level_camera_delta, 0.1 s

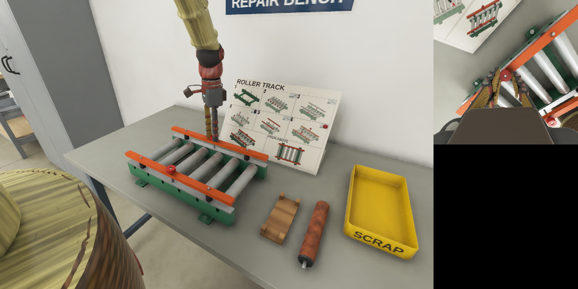R -21 375 688, 1 100 0, 28 0 -96, 27. Camera 498, -1 52 85, 100 3 0

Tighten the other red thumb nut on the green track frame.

R500500501500499500513
